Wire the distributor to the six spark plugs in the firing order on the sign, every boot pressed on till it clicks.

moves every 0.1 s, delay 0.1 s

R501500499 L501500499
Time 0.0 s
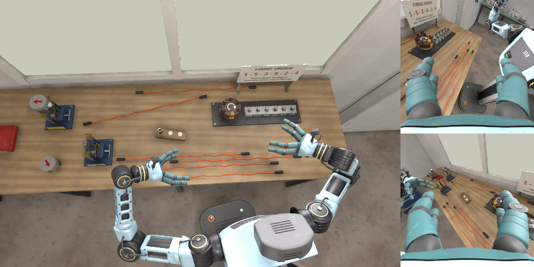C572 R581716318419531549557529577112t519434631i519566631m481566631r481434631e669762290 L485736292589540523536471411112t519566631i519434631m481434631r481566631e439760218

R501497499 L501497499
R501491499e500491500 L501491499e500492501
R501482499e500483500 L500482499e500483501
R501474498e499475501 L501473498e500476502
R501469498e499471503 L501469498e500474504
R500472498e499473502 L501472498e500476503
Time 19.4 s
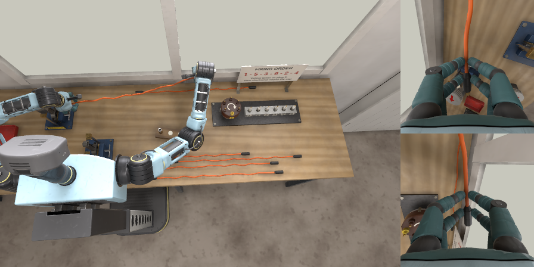C572 R505761408489590542478457587003t518489632i519509632m481513630r481488630e496756325 L355761370492594533524534409003t519508632i519488632m481486630r481512630e288726330

R499495492 B448500500
B442500500
B440500500
B443500500
B449500501
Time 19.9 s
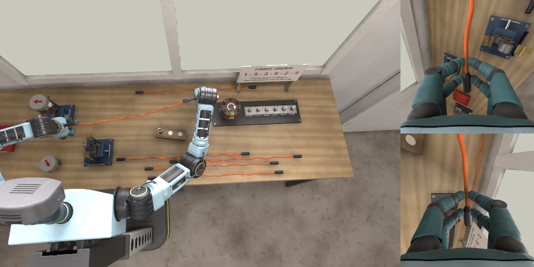C572 R507760377489590543478456587003t518489632i519509632m481513630r481488630e498756297 L357760339492594534524535409003t519508632i519488632m481486630r481512630e290726303

B459500501
B471500500
B486500499
B497499500
B501495500
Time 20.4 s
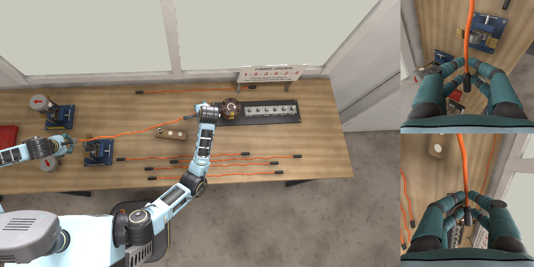C572 R508760360489590543478456587003t518489632i519509632m481513630r481488630e499756278 L358760322492594534524535409003t519508632i519488632m481486630r481512630e291726283

B501489500
B500482500
B499477500
B499472500
L501499499 B499468500
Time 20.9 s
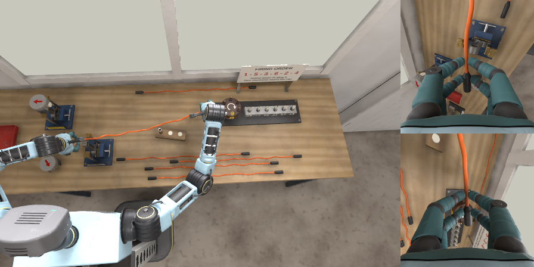C572 R516760362489590543478456587003t518489632i519509632m481513630r481488630e506756279 L366760323492594534524534409003t519508632i519488632m481486630r481512630e298726284

B499463500
B499459499
B499454499
B499451500
B499447500
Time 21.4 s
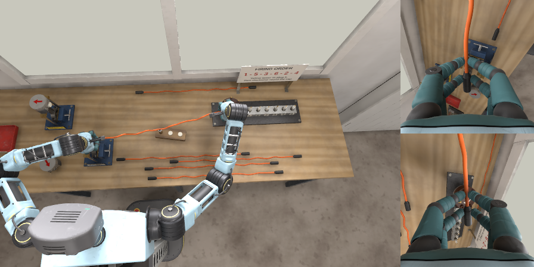C572 R538760363489590543478456587003t518489632i519509632m481513630r481488630e527756279 L388761325492594533524534409003t519508632i519488632m481486630r481512630e319726285

B499444499
B499441499
B499439500
B499437500
B498436499
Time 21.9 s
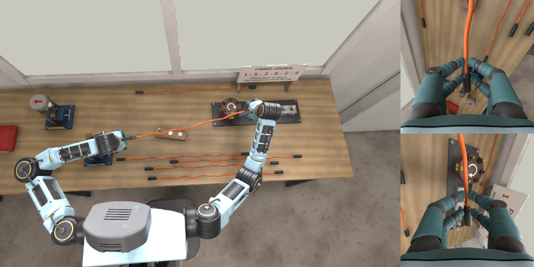C572 R570760364489590543479456587003t518489632i519509632m481513630r481488630e558756280 L420760326492594533524534409003t519508632i519488632m481486630r481512630e350726286

B498435499
B499435500
B499434500
B498435499
B498436499
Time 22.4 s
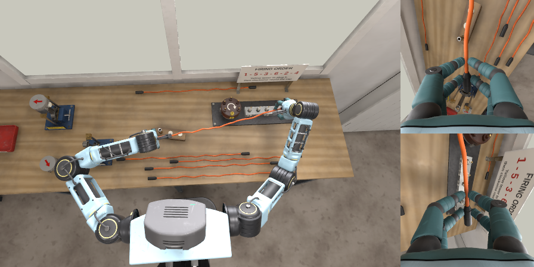C572 R606760365489590543479456587003t518489632i519509632m481513630r481488630e593756282 L456760328492594533523534409003t518508632i519488632m481486630r481512630e386726288

B499437500
B499438500
B499441499
B499444499
B499446500
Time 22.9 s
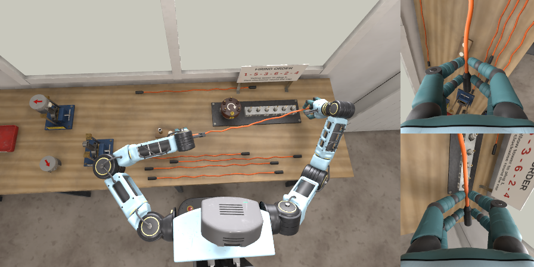C572 R640760366489590543479456587003t518489632i519509632m481513630r481488630e628756282 L490760329492594533523534409003t518508632i519488632m481486630r481512630e420726289

B499450500
B499454500
B499458499
B499462500
B499467500
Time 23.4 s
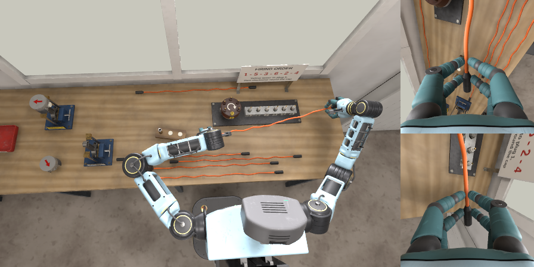C572 R666760367489590543479456587003t518489632i519509632m481513630r481488630e654756283 L516760330492594533523534409003t518508632i519488632m481486630r481512630e446726290

B500472500
B500477499
B500482500
B499487500
B500492500
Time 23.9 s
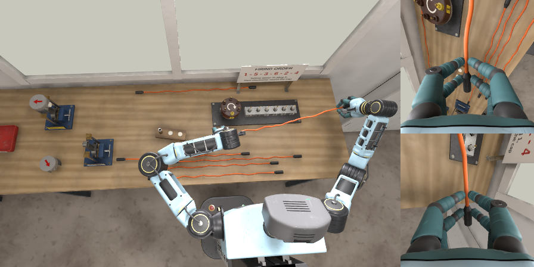C572 R679760367489590543479456587003t518489632i519509632m481513630r481488630e669756284 L529760330492594533523534409003t518508632i519488632m481486630r481512630e461726291

hold
hold
hold
hold
hold
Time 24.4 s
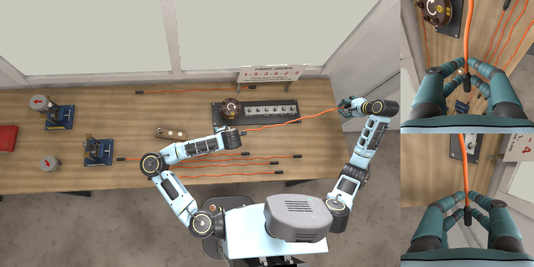C572 R680760367489590543479456587003t518489632i519509632m481513630r481488630e671756284 L530760330492594533523534409003t518508632i519488632m481486630r481512630e463726291

hold
hold
hold
R498492498501501501500e504495499 L498493498501500498500
R499483497502503502500e509490497 L498485498503501497500
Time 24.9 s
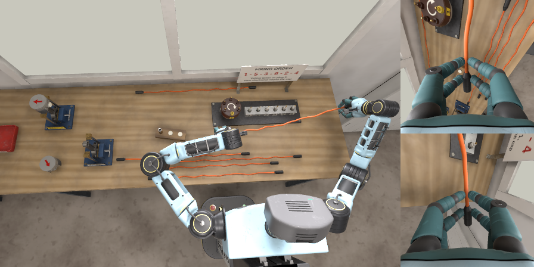C572 R680760367489590543479456587003t518489632i519509632m481513630r481488630e671756284 L530760330492594533523534409003t518508632i519488632m481486630r481512630e463726291

R500469496504507505500e515482494 L497470497506502493500
R499456495506511507500e518476493 L496457498508503490500
R497444496507514510500e519468494 L495446500511503487500
R495439498508516511500e516466497 L495441504512503486500
R493439502508517513500e507470506 L495442508514502485500
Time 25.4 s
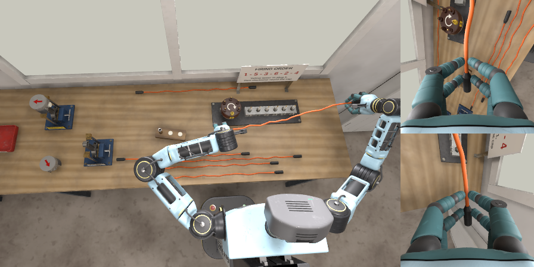C572 R680744366488586550496449586003t518489632i519509632m481513630r481488630e677748282 L530744331506590544525541412003t518508632i519488632m481486630r481512630e458723287

R490444505507518514500e501474510 L496446512514501484500
R487456507507517515500e499482509 L498456517514500484500
R484469508506517516500e498491506 L500467522514500484500
R481486506506515517500 L502483525514498485500
R478500504506515517500 L505496528514497484500
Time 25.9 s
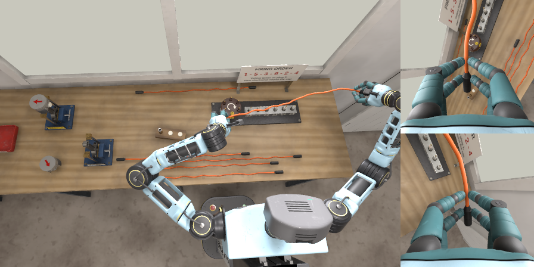C572 R675724370485577562530444577003t518489632i519509632m481513630r481488630e679738284 L529724338525575561535552422003t518508632i519488632m481486630r481512630e453720281

R475510502506514518500 L508504530513496484500
R474514502507513518500 L511506531512495484500
R473515501507512519500 L512506533511495483500
R472515501507511520500 L514506534511494483500
R472515501507510520500 L514507534510493482500
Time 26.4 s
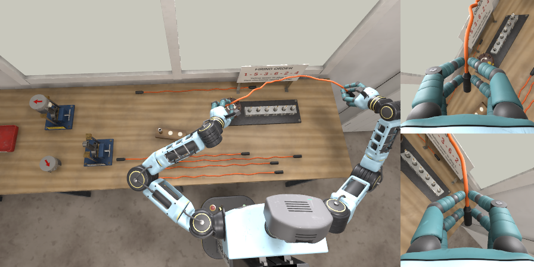C572 R664728371479566572560450563003t518489632i519509632m481513630r481488630e677748281 L533724353536555575553555435003t518508632i519488632m481486630r481512630e452727280

R473516503508509520500 L514508533508493482500
R474519505508508520500 L513512533507493482500
R475524507509508520500 L513517532507493481500e511523507
R477531509510508520500 L512524531506493481500e513527506
R478536510511508519500 L510530531505493481500
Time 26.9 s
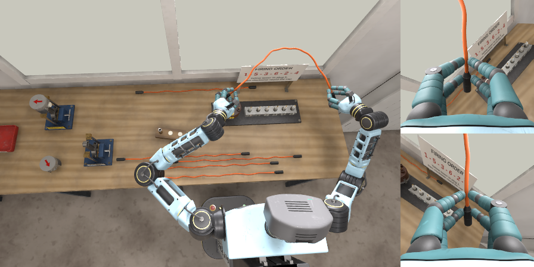C572 R653736374472549582581466548003t518489632i519509632m481513630r481488630e671763277 L539728369539535585573544448003t518508632i519488632m481486630r481512630e456736284

R480541511511507519500 L509535530504494481500
R482543513511507519500 L508539530504494480500
R483546515512507519500 L508542529504494480500
R485547517512508518500 L508545528504494480500
R487548517512508517500 L508546526503495481500
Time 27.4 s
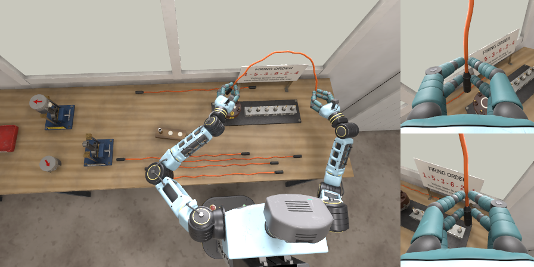C572 R644754381470526592593485534003t518489632i519509632m481513630r481488630e655781267 L543743383539518590587524457003t518508632i519488632m481486630r481512630e464751285

R489548517511508515500 L507547524502496482500e534543493
R491546516509506512500 L507545521502497485500e534537493
R492542515507505509500 L506543518502497489500e534531493
R495536513504503506500 L506538513501498493500
R496531510502502503500 L505532509
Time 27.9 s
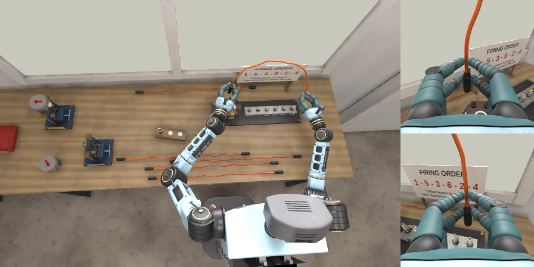C572 R640774388476507597597500524003t518489632i519509632m481513630r481488630e641789262 L545762394537506593593505463003t518508632i519488632m481486630r481512630e478768282

R498524507501501501500 L504525506
R498517504 L503518503500500499500
R499509502 L501511501
hold
L500501499
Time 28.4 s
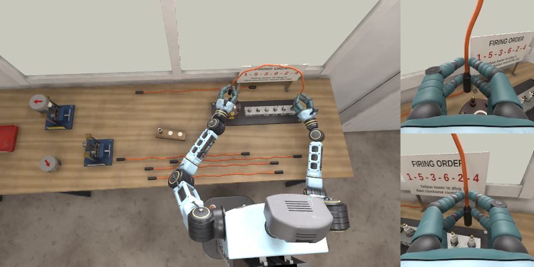C572 R639783391477505597597502523003t518489632i519509632m481513630r481488630e641789262 L546771397537505593593503463003t518508632i519488632m481486630r481512630e485774281

hold
hold
hold
hold
R502502496 L503502498
R505505494 L506505497
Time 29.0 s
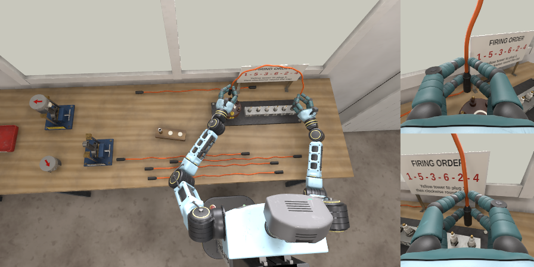C572 R639783391477505597597502523003t518489632i519509632m481513630r481488630e641789262 L547772397537505593593502463003t518508632i519488632m481486630r481512630e486774281

R507507492 L509507496
R507507492 L509507495
R504505494 L506504496
hold
hold
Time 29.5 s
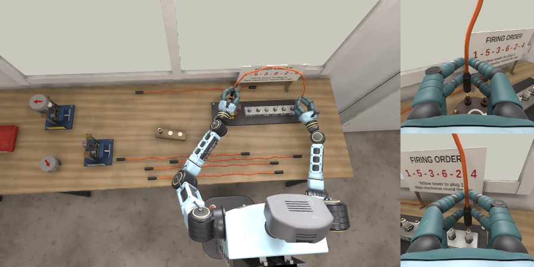C572 R642786389477505597597502523003t518489632i519509632m481513630r481488630e643789260 L550774396537505593593503463003t518508632i519488632m481486630r481512630e489776279

hold
hold
hold
hold
R500504499 L500505499
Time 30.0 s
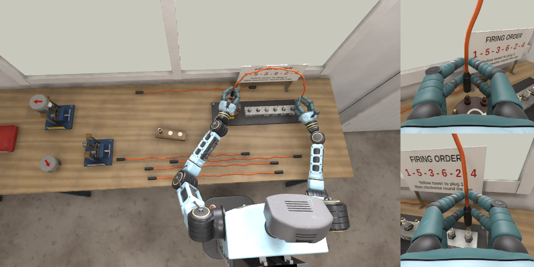C572 R642786389477505597597502523003t518489632i519509632m481513630r481488630e643789260 L550774396537505593593502463003t518508632i519488632m481486630r481512630e489776279

R499509500 L500511499
R499513500 L500514499
R499513499 L500513499
R499512499 L499513499
R499513499 L499513498
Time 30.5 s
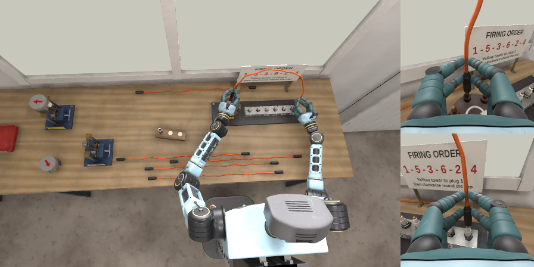C572 R642790389477505597597502523003t518489632i519509632m481513630r481488630e642789260 L550779396537505593593503463003t518508632i519488632m481486630r481512630e492778278

R499514499 L499514499
R500516499 L499516499
R500516499 L500517499
R500517500 L500518500
R499519501 L500519501
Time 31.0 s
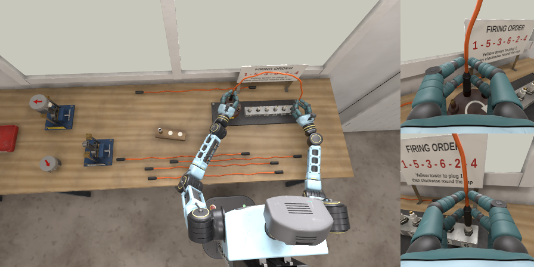C572 R642795389477504597597501523003t518489632i519509632m481513630r481488630e640789261 L550783395537503593593503463003t518508632i519488632m481486630r481512630e496780276

R499519502 L500520502
R500516502r500545459
hold
R499513503 L500513502
R499509503 L500510502
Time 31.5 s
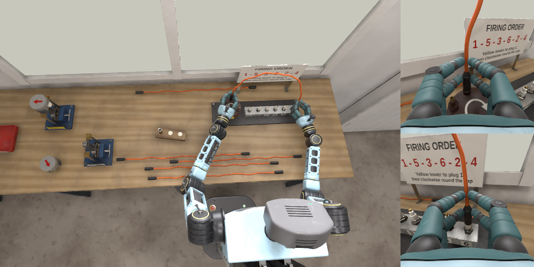C572 R642796388477503597597501523003t518489632i519509632m481513630r481488630e638789262 L550784395537502593593503463003t518508632i519488632m481486630r481512630e498781276

R499505503 L500505502
R499501502 L500501502
R499500502
L500501501
hold
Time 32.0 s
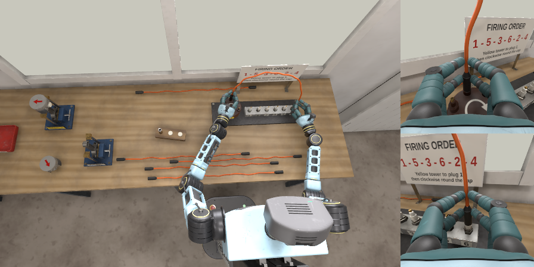C572 R642796389477505597597501523003t518489632i519509632m481513630r481488630e640790261 L550784395537504593593503463003t518508632i519488632m481486630r481512630e496781276

hold
R499499501 L500500500
R499498501t500536473i500452452m500455461r500545460 L500498500t500464472i500549453m500545461r500456461
R499497500t500527482i500460468m500463474r500537473 Lt500473481i500541468m500537474r500464474
Rt500508494i500486490m500485493r500514492 Lt500494494i500516490m500515493r500486493
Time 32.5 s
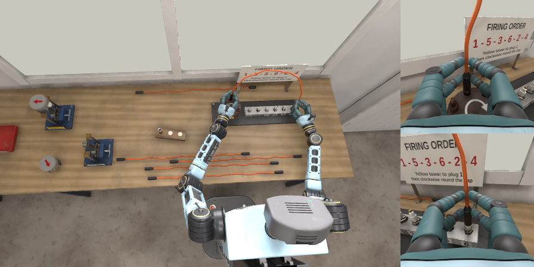C572 R642796389477505597597502523003t518489632i519509632m481513630r481488630e640789260 L550784396537505593593503463003t518508632i519488632m481486630r481512630e495780276

Rt500493499i500509498m500504500r500495500 Lt500510500i500494499m500496501r500505501
R499498500t500491500i500513500m500507501r500492501 Lt500512500i500490500m500494501r500508501
Rt500489501i500514501m500507501r500492501 Lt500513501i500488501m500494501r500508501
Rt500494501i500508501m500506501 Lt500506501i500493501m500495501
Rt500499500i500502500m500502500r500498500 Lt500501500i500498500m500498500r500502500
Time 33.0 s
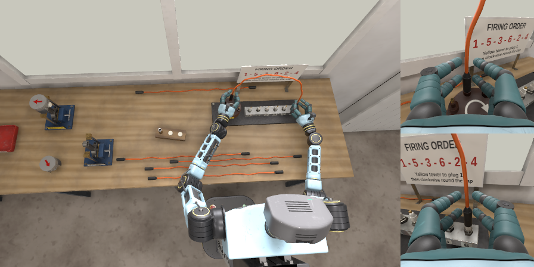C572 R642795389477505597597502523021t518481631i519518631m481519631r481481631e640789260 L550784396537505593593502463022t518520631i519482631m481481631r481519631e495780276

hold
Ri500499500m500499500r500501500 Lt500499500m500501500r500499500
Lt500499500
hold
hold
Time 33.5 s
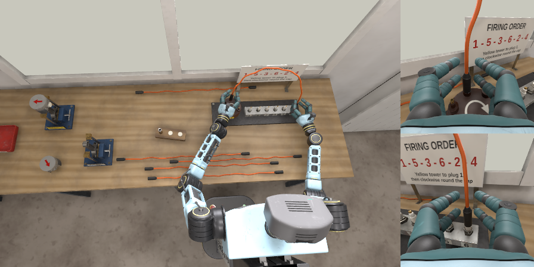C572 R642795389477505597597502523024t518480631i519520631m481521631r481479631e640789260 L550784396537505593593502463025t518521631i519479631m481480631r481520631e495780276

R501498491 L496497492
R502497481 L492496484e483502492
R503494466499498499500 L484496471499501502500
R501491454497495497500t500496500i500504500m500504500r500496500 L478498462497502505500t500504500i500496500m500496500r500504500
R494487451493491494500 L475501458493505509500
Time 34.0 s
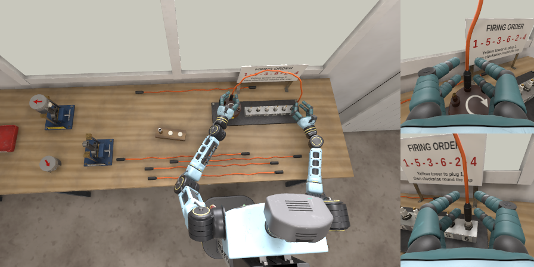C572 R643795384477506597597502523024t518480631i519520631m481520631r481480631e642790255 L548783391537506593593503463025t518520631i519479631m481480631r481520631e489781273

R487486453490487492500 L474506460490507513500i500497500
R480485459488484490500 L473510464488508516500
R475485464487483489500 L472513466487508518500
R470484468487483489500 L471513467487509518500
R467484469487484489500 L470513467487509518500
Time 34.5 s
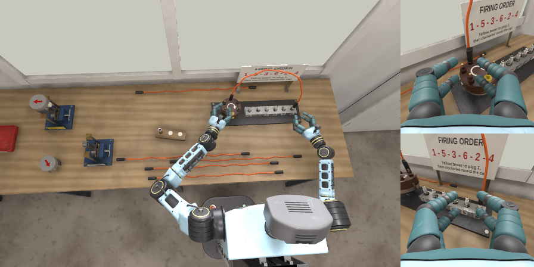C572 R637789364461523589591495541032t518476631i519524631m481524631r481476631e653787239 L537786374542526587587514454032t518524631i519476631m481476631r481524631e464768269

R464484471486484489500 L469514467487509518500
R462484472486485489500 L469514468487509518500e471453494
R461484474486485488500 L468514468487509518500e476456493
R459485475486485488500 L468514468487510517500
R458485475486485487500 L467514467488510517500
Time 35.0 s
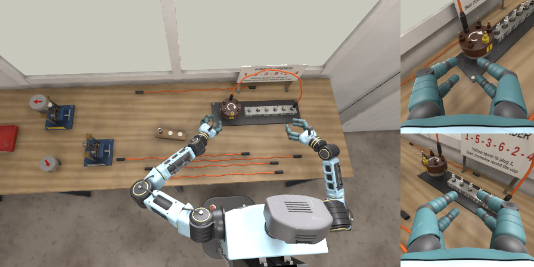C572 R622783351449547572578490562032t518476631i519524631m481524631r481476631e663781240 L525792360542552574575526439032t518524631i519476631m481476631r481524631e448748266

R456486475486486486500 L467514467488510517500
R455486474487486486500 L466514466488510517500
R454487474487486486500 L465514466488511517500
R453488473487486485500 L464513465488511516500
R452490472488487484500 L463513465488511515500
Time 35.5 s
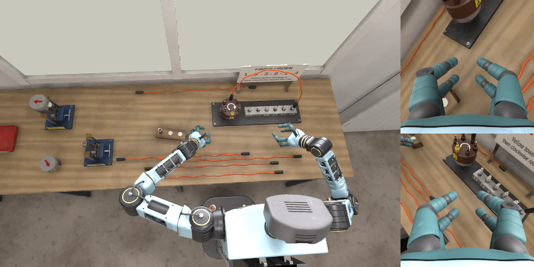C572 R602778340449570550561490578032t518476631i519524631m481524631r481476631e668776257 L510799345536574557558530424032t518524631i519476631m481476631r481524631e442737258

R452493470489486484500 L462513464489511515500
R453497467490486484500 L460512464489511515500
R459505461490486484500e476489544 L459511463489511514500
R469515457491485483500e489481535 L459510463488511513500
R489527457491485483500e509476521 L458510462488511513500
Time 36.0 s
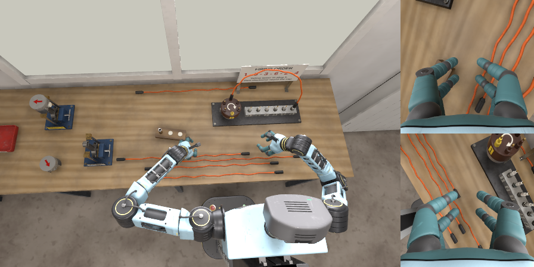C572 R582776326460587528542490590032t518476631i519524631m481524631r481476631e658773280 L493806329525589538538527412032t518524631i519476631m481476631r481524631e439731248

R509537461492485484500e518482503 L458509462488511513500
R526542466492485484500e524489490 L457508461488511512500
R535543471492485484500 L456506461488511511500
R539540475493485485500 L456505463488510511500
R539538479494485486500 L457505465488509510500
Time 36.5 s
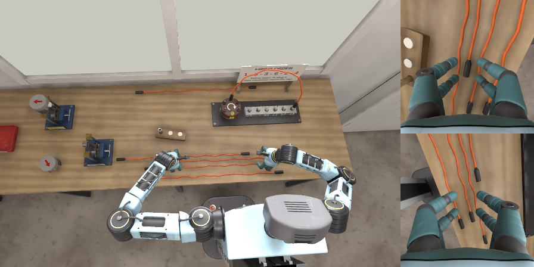C572 R586792309480597511519493598032t518476631i519524631m481524631r481476631e665766282 L474810311513597519519516403032t518524631i519476631m481476631r481524631e438726237

R537534482495487488500 L461504468489508509500
R534530485495488489500 L465503471491506508500
R530525487496491492500 L471502475493505506500
R526521489497494494500 L475501479495503504500
R521517492 L480501483497502503500
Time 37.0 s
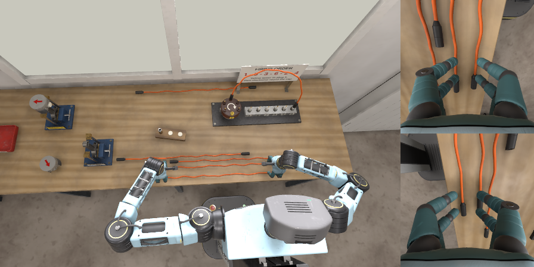C572 R602807302497600501498499600032t518476631i519524631m481524631r481476631e674762273 L457812297503600503507503400032t518524631i519476631m481476631r481524631e438722230

R517513493500498498500 L484501486
R511508495 L490500491
hold
hold
hold
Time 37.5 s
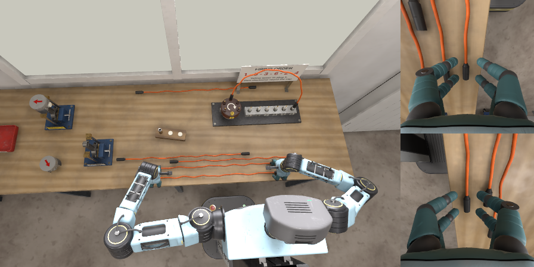C572 R608812299500600500495500600032t518476631i519524631m481524631r481476631e679759269 L451812292500600500505500400032t518524631i519476631m481476631r481524631e439719226

hold
hold
hold
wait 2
R502501500
L502499499
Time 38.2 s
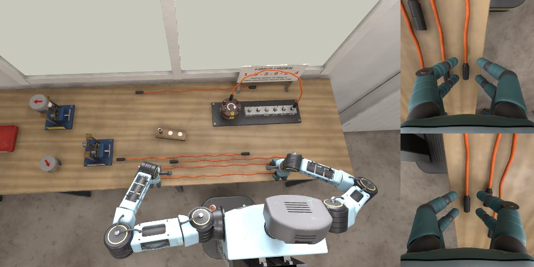C572 R608812299500600500495500600032t518476631i519524631m481524631r481476631e679759269 L451812292500600500505500400032t518524631i519476631m481476631r481524631e439719226

hold
hold
hold
R500502499500501500500t500504500i500496500m500496500r500504500 L500502500t500499500i500501500m500501500r500499500
R499506499t500509498i500486496m500486496r500514496 L500506501t500490497i500515496m500515496r500485496
R498512498500501500500t500503500i500497500m500497500r500503500 L500512501t500496500i500503500m500503500r500497500
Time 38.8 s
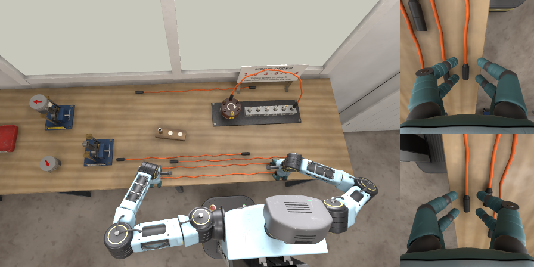C572 R609813300500600500495500600031t518476631i519524631m481524631r481476631e679759269 L451812292500600500505500400032t518524631i519476631m481476631r481524631e439719226

R498516498500501500500t500512496i500482493m500482493r500518493 L501517501t500486495i500521492m500521492r500479492
R498518498t500498501i500504502m500504502r500496502 L501518501t500502501i500496501m500496501r500504501
R499518498 L501517501500500500500i500494502m500494502r500506502
R499516498 L500515500t500507503
R500513499 L500513499
